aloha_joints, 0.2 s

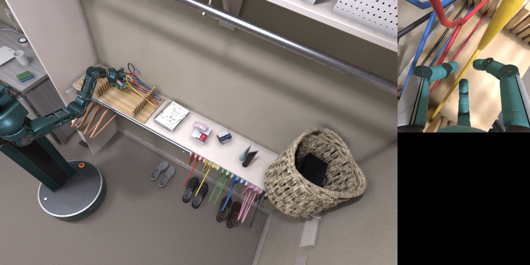R joints -90 66 73 -12 -77 155, 168 670 1094, 45 34 -83, 22 -94 -27, 33, tips 0 -20 152, 23 14 152, -24 14 153. Torso joints 567. Base. Camera 1099 -101 2320, -19 52 -83, 84 53 14
[-1.570, 1.144, 1.277, -0.208, -1.342, 2.703, 0.22, 0.000, -0.020, 0.152, 0.023, 0.014, 0.152, -0.024, 0.014, 0.153, 0.567, 0.000, 0.000, 0.000]

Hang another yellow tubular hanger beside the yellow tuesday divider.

[-1.566, 1.142, 1.262, -0.205, -1.324, 2.703, 0.22, 0.000, -0.020, 0.152, 0.024, 0.014, 0.152, -0.024, 0.013, 0.153, 0.567, 0.000, 0.000, 0.000]
